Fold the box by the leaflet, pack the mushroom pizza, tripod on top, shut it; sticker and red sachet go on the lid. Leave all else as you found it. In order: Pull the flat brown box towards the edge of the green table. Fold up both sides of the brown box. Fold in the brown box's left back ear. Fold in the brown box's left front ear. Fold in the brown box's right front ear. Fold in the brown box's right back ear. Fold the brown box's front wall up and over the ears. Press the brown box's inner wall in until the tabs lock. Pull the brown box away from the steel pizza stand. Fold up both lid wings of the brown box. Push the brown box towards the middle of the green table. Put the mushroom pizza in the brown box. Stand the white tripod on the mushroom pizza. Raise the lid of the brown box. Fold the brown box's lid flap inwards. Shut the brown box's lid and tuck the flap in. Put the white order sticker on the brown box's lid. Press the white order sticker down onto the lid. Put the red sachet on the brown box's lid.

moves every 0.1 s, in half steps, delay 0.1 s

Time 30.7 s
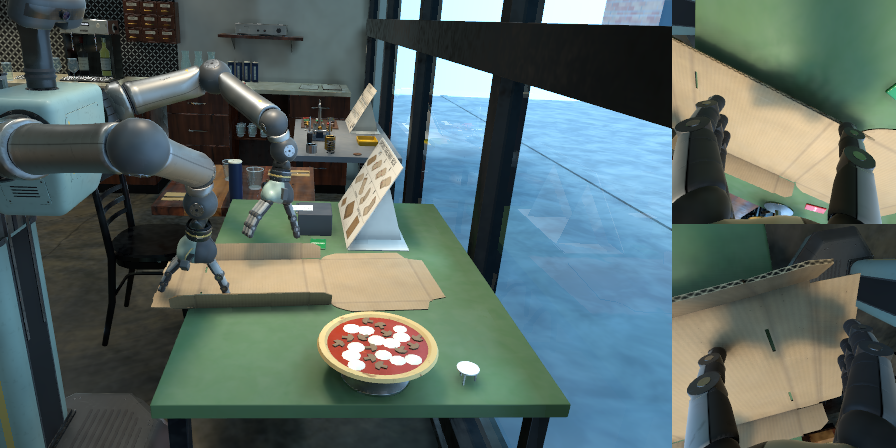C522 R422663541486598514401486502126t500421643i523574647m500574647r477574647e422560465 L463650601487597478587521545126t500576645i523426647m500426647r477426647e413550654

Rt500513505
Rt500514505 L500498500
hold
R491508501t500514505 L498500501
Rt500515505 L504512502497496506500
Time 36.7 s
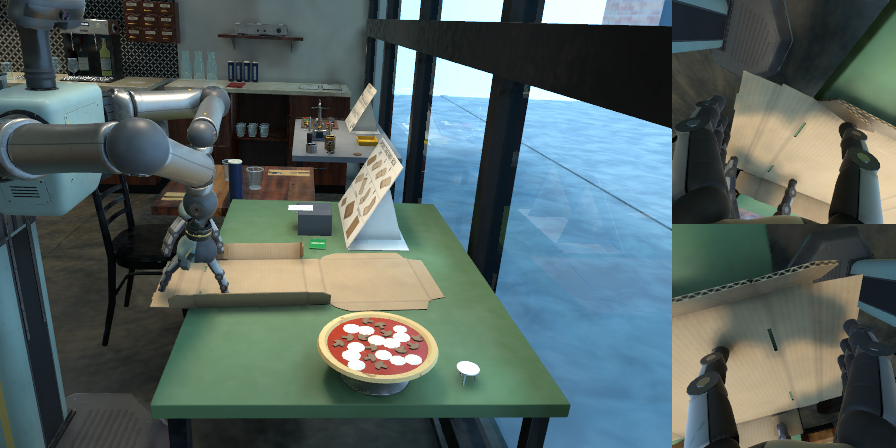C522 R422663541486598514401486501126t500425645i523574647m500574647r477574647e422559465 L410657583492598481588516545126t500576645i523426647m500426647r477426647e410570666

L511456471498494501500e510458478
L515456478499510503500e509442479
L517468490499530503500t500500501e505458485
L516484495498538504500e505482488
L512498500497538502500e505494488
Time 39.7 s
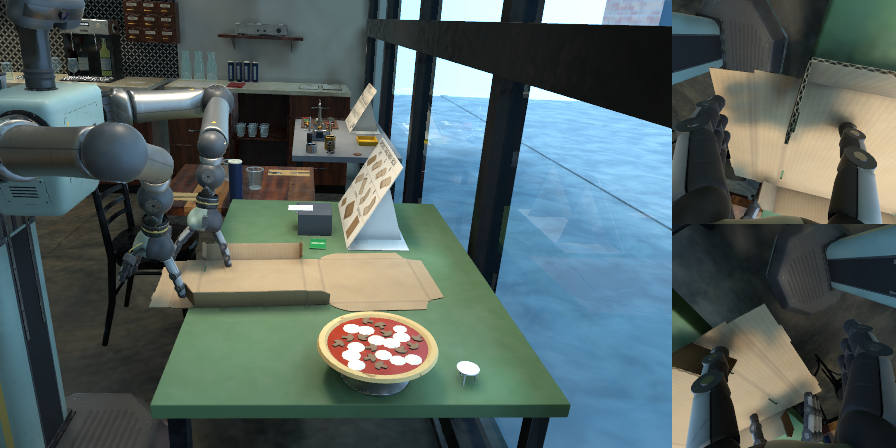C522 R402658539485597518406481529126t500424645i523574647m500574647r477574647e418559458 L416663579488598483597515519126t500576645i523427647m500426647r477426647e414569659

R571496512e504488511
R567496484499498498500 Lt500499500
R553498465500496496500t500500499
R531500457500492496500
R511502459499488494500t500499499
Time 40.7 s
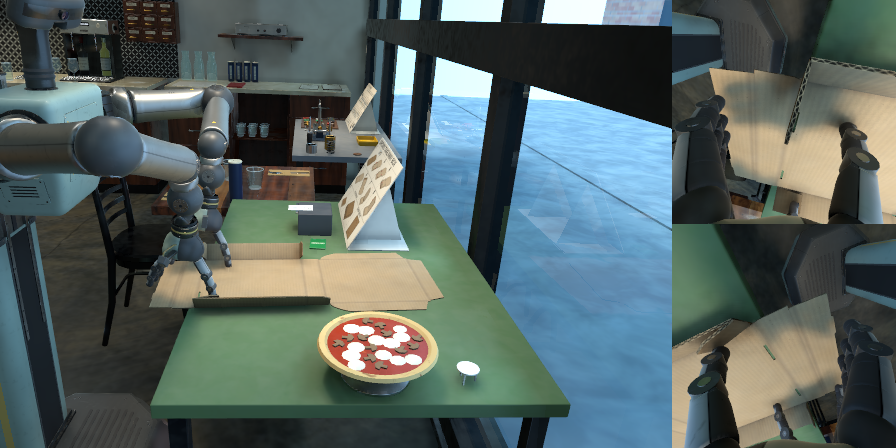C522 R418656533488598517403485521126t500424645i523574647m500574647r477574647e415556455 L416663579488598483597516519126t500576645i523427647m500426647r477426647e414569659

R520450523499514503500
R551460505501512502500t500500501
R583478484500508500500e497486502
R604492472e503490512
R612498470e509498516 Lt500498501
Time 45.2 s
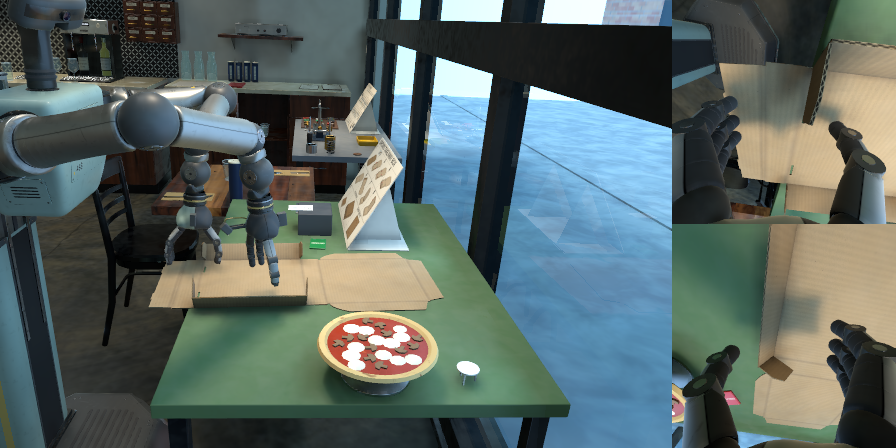C522 R469647532514599493474511596100t500439645i523557647m500557647r477557647e424548479 L411659575499599489599503514100t500561645i523443647m500443646r477443646e417564650

R509542488482530489500t500506500i500489500m500489500r500489500e517514555 L474490483505504481500t500494500i500505500m500505500r500506500e514470444
R503552498493514495500t500507500i500489500m500489500r500489500 L466502478505504481500t500493500i500504500m500505500r500505500e517464430
R499552503498504497500t500508500i500489500m500489500r500489500 L459514477504502484500t500492499i500504500m500504500r500504500e516478419
R495548503t500509500i500489500m500489500r500489500 L459526480503500482500t500499500i500503500m500503500e515492410
R497538506t500510500i500489500m500489500r500489500 L464534486502500480500t500489501i500509500m500509500r500509500e511496403
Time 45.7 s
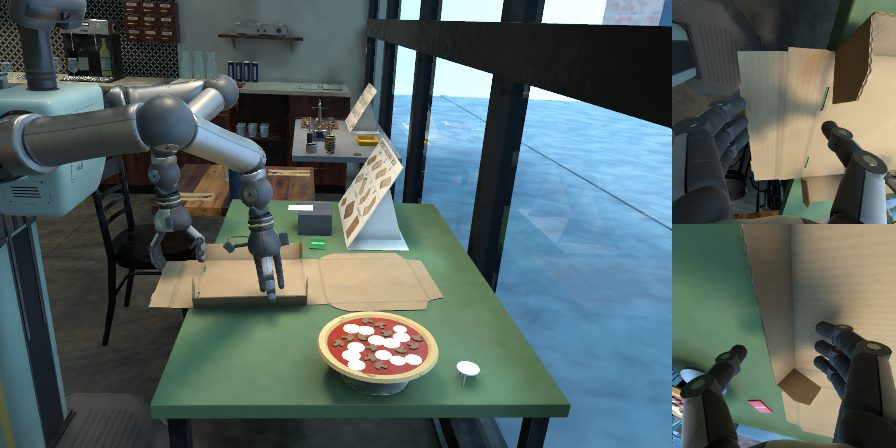C522 R470660530517597482489520597075t500448645i523541647m500541646r477541646e427555488 L402662569516598493598485512084t500553645i523451647m500451647r477451646e422558630

R498528508t500510500i500488500m500488500r500488500 L480534493501500478500t500501500i500501500m500501500r500501500e506502411
R497522506t500510500i500494500m500495500r500495500 L499534498502500480500t500497499r500499500e504512431
R497520502t500510500i500496501m500495500r500495500 L517524502501500486500t500500499
R498518501t500510500i500498502m500496500r500496500 L533508504500500493500i500499500
R498516501t500504499i500501502m500498500r500498500 L535486505501500497500
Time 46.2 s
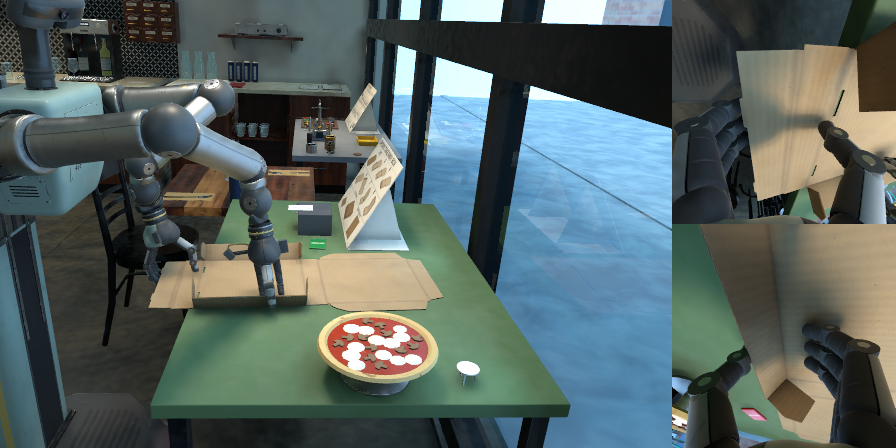C522 R470664533517597483489519598051t500461645i523527644m500530647r477530647e428557490 L404669569531595495595470512079t500550645i523452647m500453647r477452647e423559616

R497516502t500515497i500496501m500493498r500493498 L524464505501500497500
R494516501t500526493i500492500m500488497r500487497 L516448504500500500500
R492514502t500528491i500492499m500487496r500486496 L520440502500498507500i500504500
R494512501t500523493i500489500m500486497r500486497 L522442515499488514500i500504500r500503500
R494510506t500513497i500493501m500491499r500491499 L522450534498474520500i500504500m500502500r500504500
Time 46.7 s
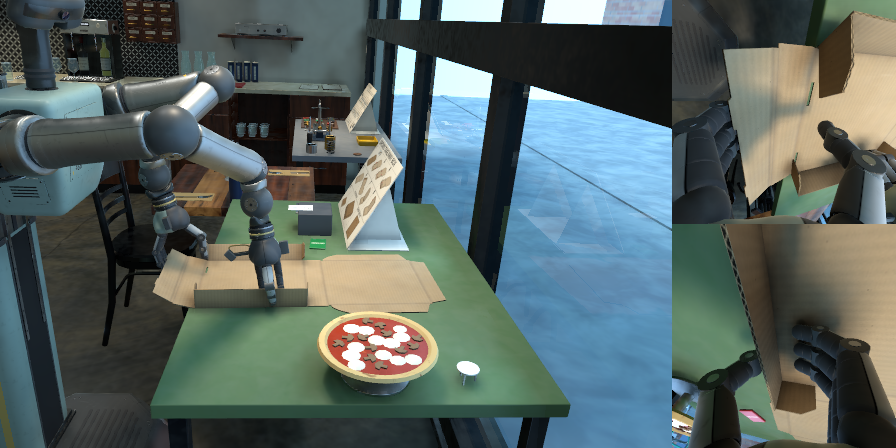C522 R471665534517597483490519598015t500482640i523514642m500515643r477515643e428558491 L410656571526596496596475515081t500549645i523451646m500451646r477450646e420549628

R494508510t500503501i500498503m500497502r500497502 L517460550494460522500
R493506511t500498503 L514470564493450525500i500500501e468488606
R493506508t500497503i500504504m500501502 L511480575488444528500i500499500r500505501e455502627
R494508506t500497502i500504504m500501502r500500501 L505490578478442531500e437530651
R496508505t500497501r500500501 L501500571469452539500e419562664
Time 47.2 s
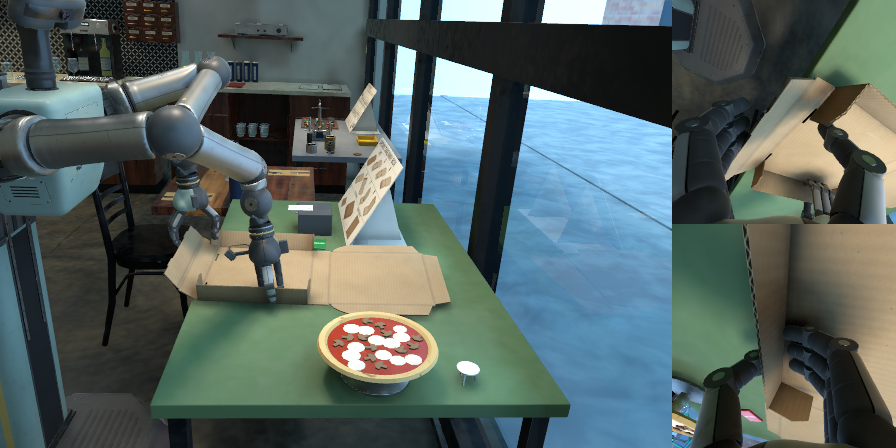C522 R470665536518597483489519598012t500481643i523508642m500511644r477512645e429558493 L412650588504600492582501558080t500550645i523452647m500452646r477451647e409549660

R495508503t500498501i500505504m500502502 L504510555459470545500r500504500
R494510501t500498501 L509516539453486547500
R495510503 L511518524452496546500t500499500r500503500
Rr500501501 L513516502461500536500r500499500
R495508503t500499500 L518506478479500519500r500498500
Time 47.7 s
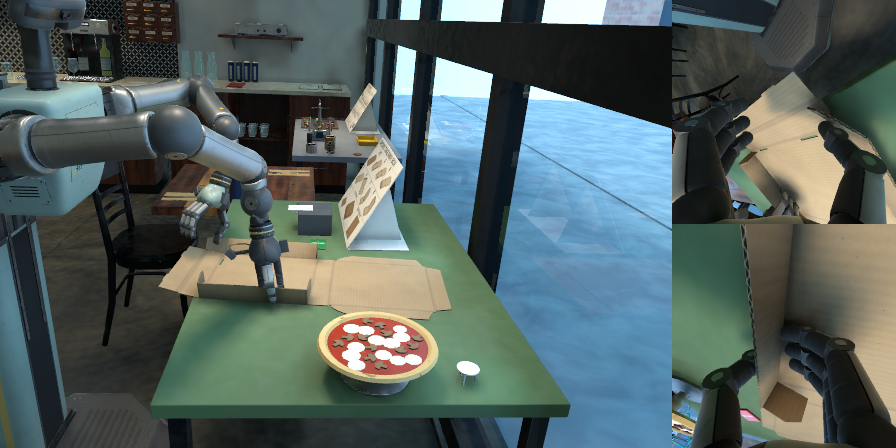C522 R470666538518597482489520597013t500477644i523505642m500508644r477513646e429559494 L414654597469583454562554557080t500550645i523452646m500452646r477455647e393566684

R495508503m500505502 L521498465492500507500
L525494463r500498500
Ri500509505 L530496469507498500500
L539496480516498500500
L540500486530500499500e556466429
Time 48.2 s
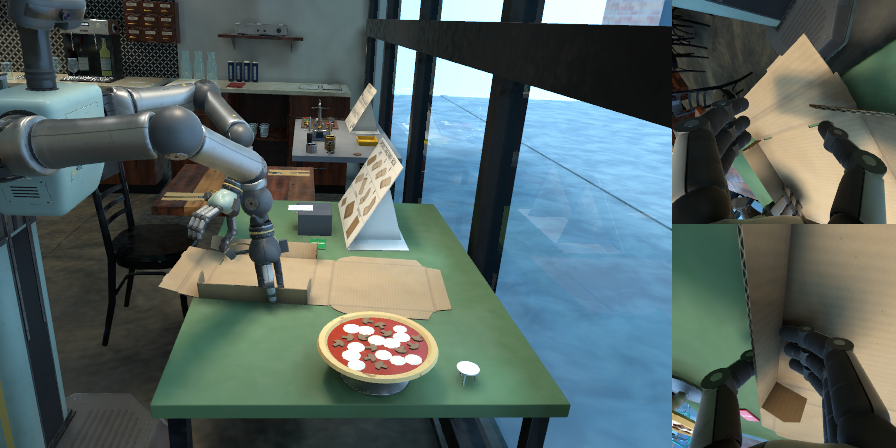C522 R470666538518597482489520597014t500476645i523504642m500508644r477512646e429559495 L422654589466583456560555558080t500550645i523452646m500452646r477452647e402566675

L540508486544500496500
R496508500 L533512486549502493500
L521512488544504493500e550462395
L510510494531504494500e531472422
Le511484464
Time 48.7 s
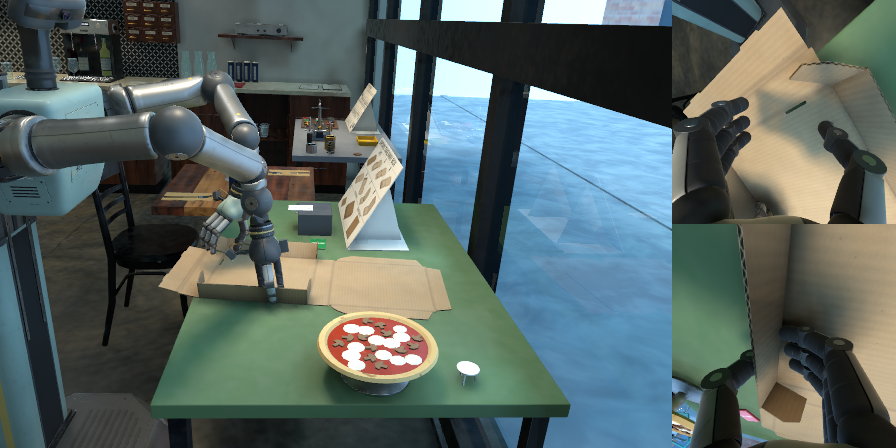C522 R470666538518597482489520597014t500476645i523504642m500508644r477512646e429559495 L430657587470595491563527573080t500550645i523452646m500452646r477452647e416556650

hold
hold
hold
R496504500501502502500t500507498i500507504m500502501r500498499 L498480501505504493500
R495498499501504506500t500518494i500502502m500497499r500493497 L494460506512508484500
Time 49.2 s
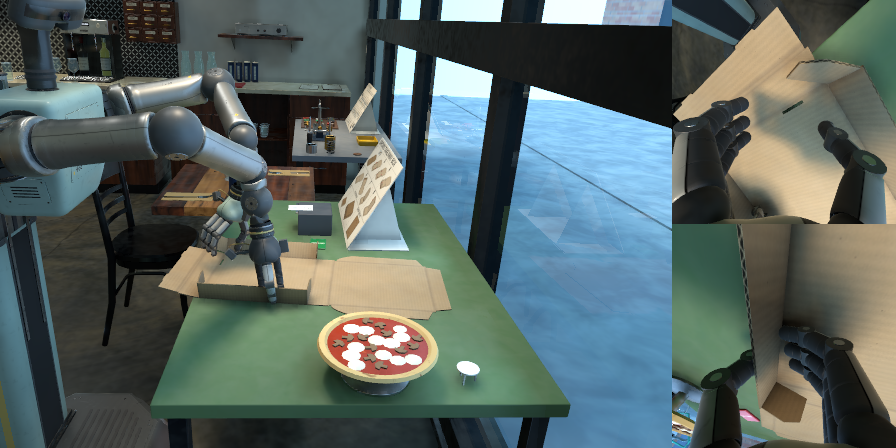C522 R470666538517597482490520597014t500477644i523504642m500508644r477512646e429559495 L431655588472596493565524572080t500550645i523452646m500452646r477452647e416554649

R495492499502508508500t500527488i500496499m500492497r500487494 L482448513517510477500
R495484496503510510500t500526487i500493498m500490496r500487495 L465446523522510474500e482434489
R495478496505508509500t500522489i500487495m500490496r500490496 L441464538525508479500e480432486
R497480495504508507500i500485494m500489496r500492498 L420488550527506482500e486452487
R497486495505508504500t500517492i500487495m500490497 L414508552526506485500e494464473
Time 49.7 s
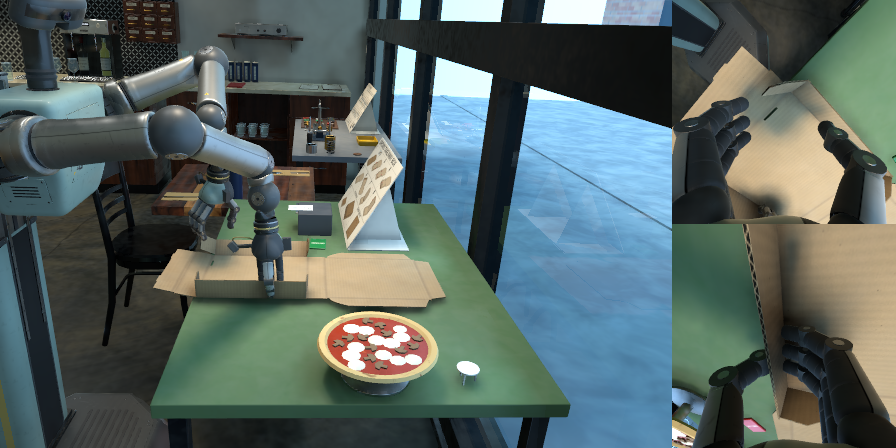C522 R469662537507598484496516599000t500488641i523505643m500504643r477503643e429558493 L419646597493599515573495569080t500550645i523452646m500452646r477452647e411538647

R500492496505506501500t500512495i500491496m500493498r500495499 L419520551525504488500e501470453
R499494494505506501500t500512495m500494498 L426534547525502488500e515494443
R497494495t500515493i500491496m500493497r500493497 L437544539521502488500
R498496497503504501500t500518491i500490495m500491496r500492496 L457544525515502489500
R497498499503504501500t500521489i500489494m500490495r500490495 L476536514509500492500
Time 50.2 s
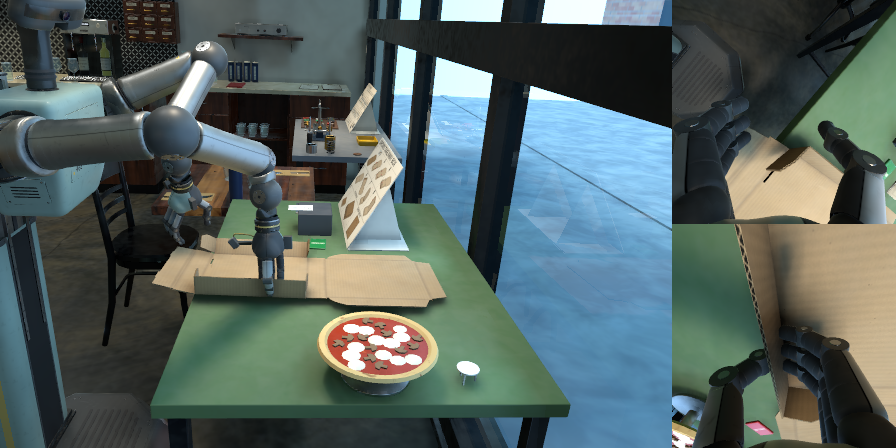C522 R469661536506599488501512599000t500487642i523503644m500503644r477503643e428558489 L401655608505594535573473563080t500550645i523452646m500452646r477452647e415538633

R497498499 L489520504
Rt500522489i500488494m500489495r500488495
hold
hold
hold
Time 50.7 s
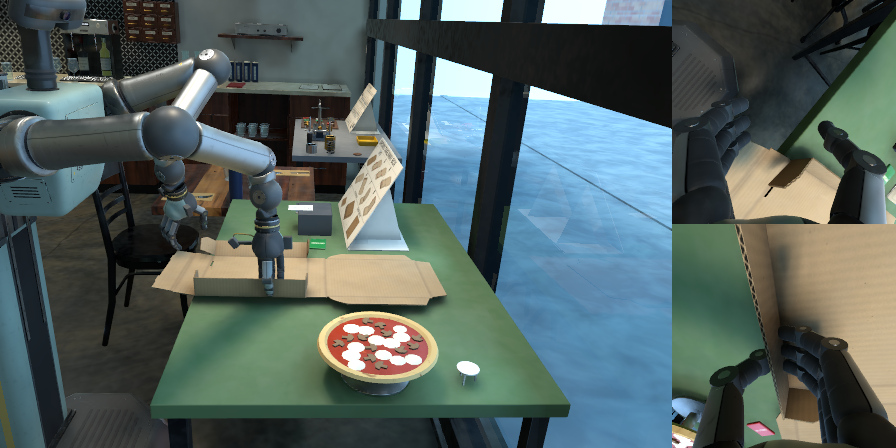C522 R469660536506599489501511599000t500487643i523502644m500503644r477503643e428558489 L400657609506593536572471563080t500550645i523452646m500452646r477452647e417541630

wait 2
R497502499i500488493m500488494 L489500502500496500500
R497506499 L480502505500494500500
R497512499 L468506505501490497500
R497516499 L463510500501488497500
R497514499 L469516486501492497500
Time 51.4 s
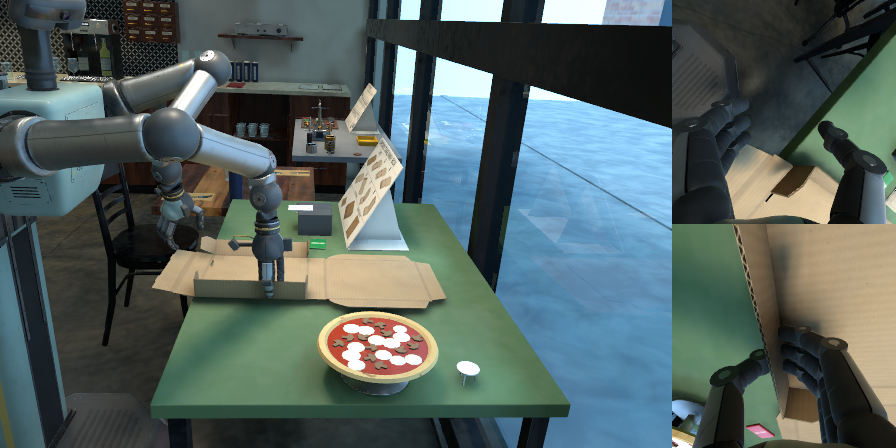C522 R469663536505599489501511599000t500487643i523502644m500502644r477503644e428560489 L395658610505593537568470567080t500550645i523452646m500452646r477452647e418543628

R499512498 L476524475501496495500
R499510498 L486532467502498492500e513532430
R497506499 L494534466500500493500e504522426
L500530472500500493500e502510439
L503522482e498506460
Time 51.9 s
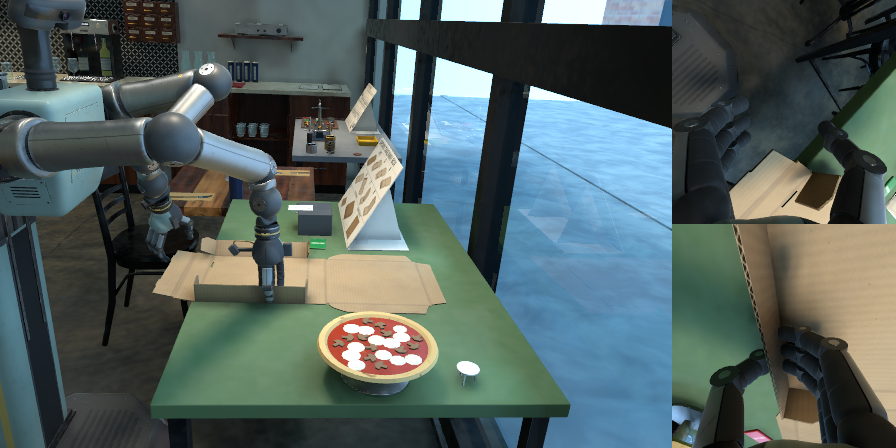C522 R469665536506599489501511599000t500487643i523502643m500502644r477503643e429561489 L392666602509592539564465569080t500550645i523452646m500452646r477452647e420550610

L500512493499500498500e498502485
R497504499 L500502500
hold
Rt500521489i500487493r500487494
L500498500
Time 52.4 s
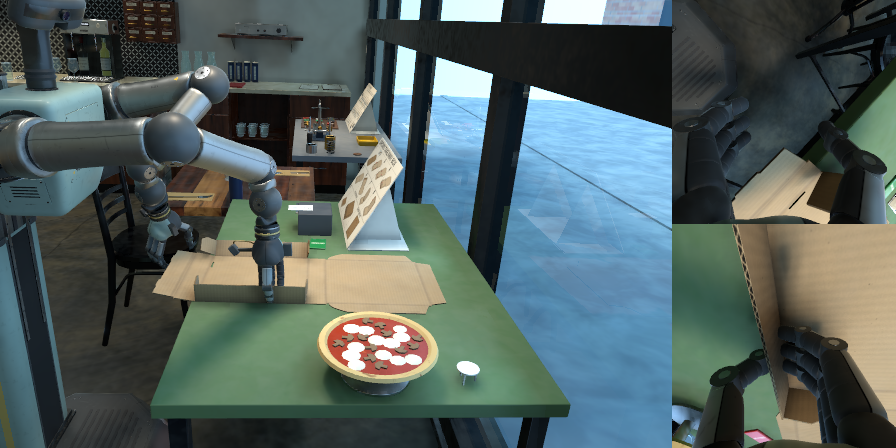C522 R469665536506599489501511599000t500487643i523502643m500502644r477503643e429561489 L392668601510592538563464569080t500550645i523452646m500452646r477452647e420550607

R497506499497500502500 L508498502499502498500
R498506501494500501500 L518498503501502497500
R497508502488502500500 L526496506500500496500
R497508502487502501500 L531490505498500497500
R497508502489500502500 L525476507494500501500
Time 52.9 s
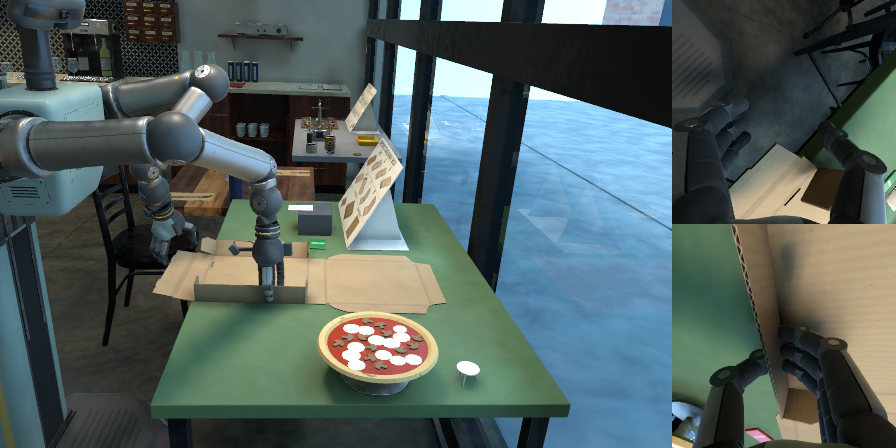C522 R469665536506598484502516599000t500487643i523501643m500502644r477502643e429561495 L397668602513592538563463569080t500550645i523452646m500452646r477452647e420548611

R498508501491500501500 L516462507488498507500
L515456510482496508500
R497508499 L519456512477496508500
L524458514468498509500
L529466514460500511500e433484672
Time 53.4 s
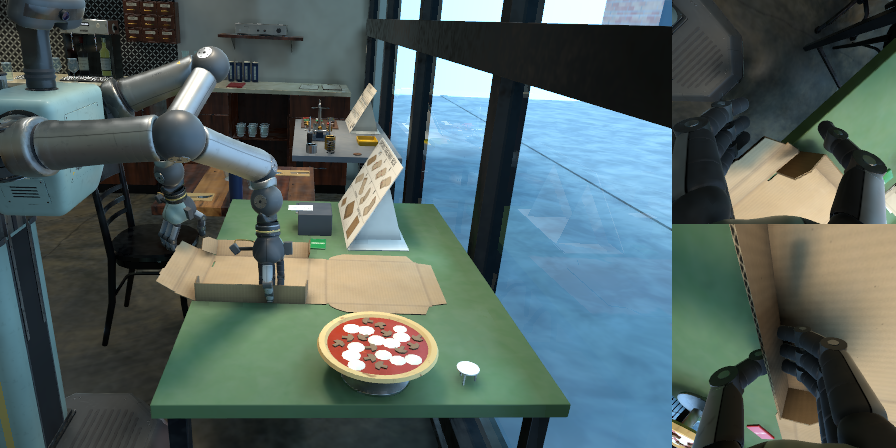C522 R469665537506598479502521598000t500486643i523501643m500502644r477502643e429561498 L402658604506597523563479574080t500550645i523452646m500452646r477451647e413537642

L534476515455502514500r500502499
L539484512451504519500e411550674
L537494509451506523500e420584645
L535500508452510525500e436592606
Rt500522489i500486492r500491495 L533504504456512528500e466570554
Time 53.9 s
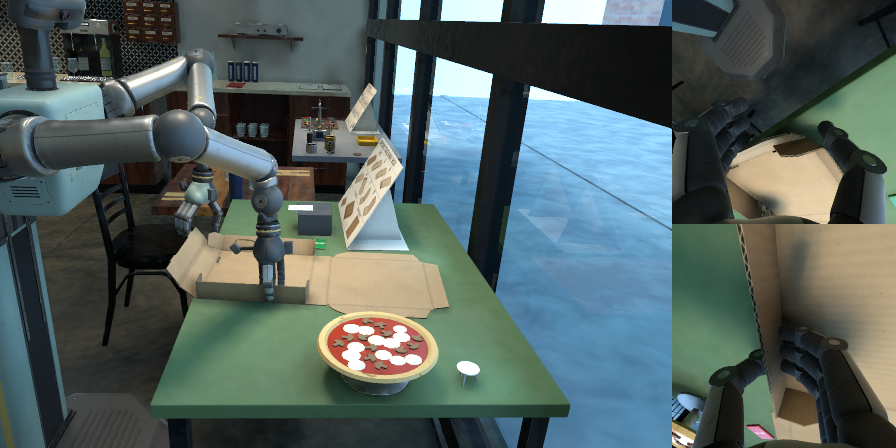C522 R469665537506598479502521598000t500486643i523503644m500502644r477500643e429561498 L411654606488597479566523571079t500550645i523452646m500452646r477452646e391551682

L531506501460514527500e491554524
L527504498467514523500e507546505
L522500499476510518500r500502501e517530490
L512500497e515512489
L503498498497502502500e505504497
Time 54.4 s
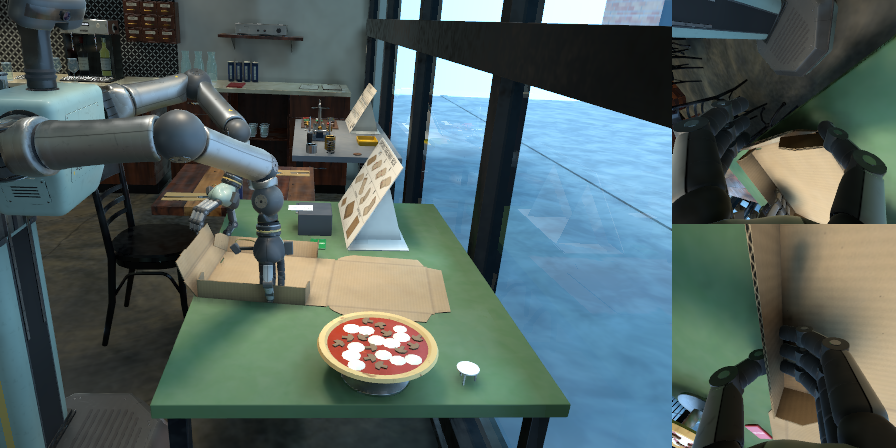C522 R469665537505598479502521598000t500486643i523503643m500502644r477500643e429561498 L418655606466582454565556551079t500550645i523452646m500452646r477452646e392560684

L499498498500500500500
hold
Lr500501500
Lt500509500
Lt500499503
Lt500499503
Lt500500503
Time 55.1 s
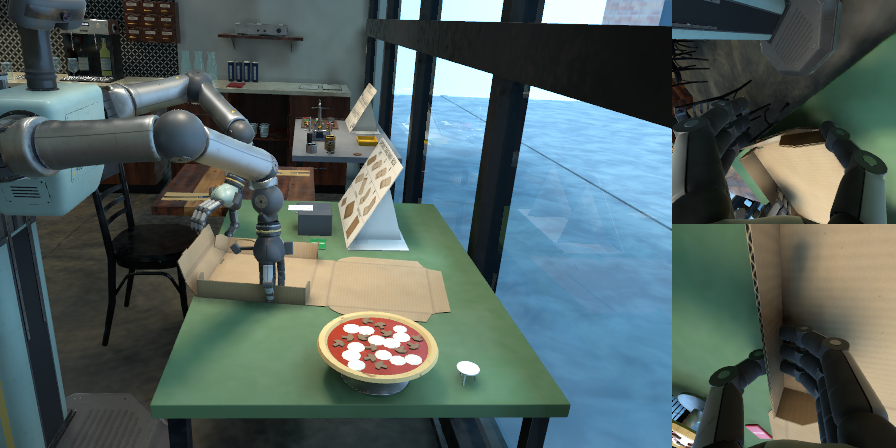C522 R469665537506598479502521598000t500486643i523503643m500502644r477500643e429561498 L418655606465582454565556551082t500553646i523452646m500452646r477453647e392560684

Lt500504502
Rt500521490i500484492m500489494 Lt500506501
Lt500507500
Lt500508500
Lt500508499
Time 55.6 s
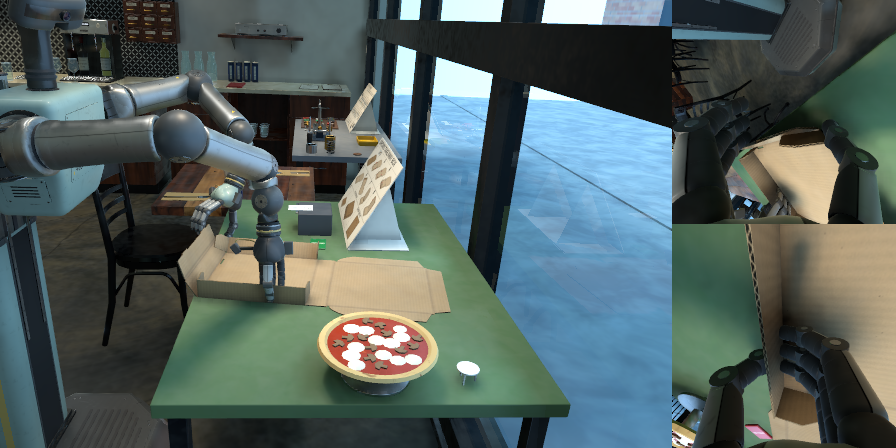C522 R469665537506598479502521598000t500486643i523503643m500501643r477500643e429561498 L418655606465582454565556551087t500558648i523452646m500452646r477453647e392560684

Lt500508499
Lt500508499
Lt500507499
Lt500508498
Lt500508497
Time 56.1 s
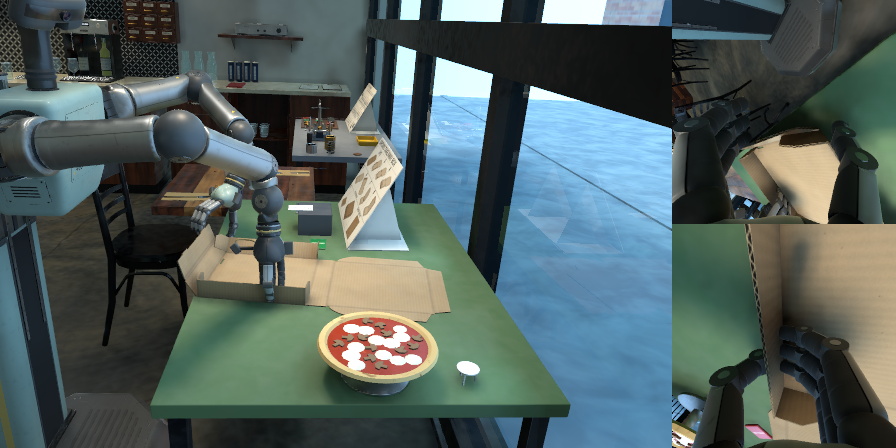C522 R469665537506598479502521598000t500486643i523503643m500501643r477500643e429561498 L418655606465582454565556551099t500569647i523452646m500452646r477453647e392560684

L500498496502502499500
L501496495503504498500
L503496494504506495500
L505496493507508492500t500501500
L510494490508514491500
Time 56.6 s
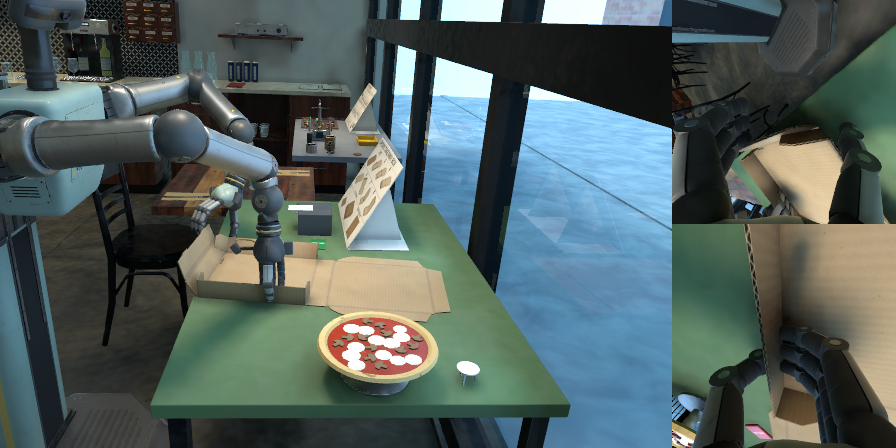C522 R469665537506598479502521598000t500486643i523503643m500501643r477500643e429561498 L418654606466584457569553550106t500576645i523452646m500452646r477453647e394559682

L515490487509520492500
L521490484509524495500
L522490483509526495500t500499500
L522492483505520497500t500502499
L523494484503512501500t500504498
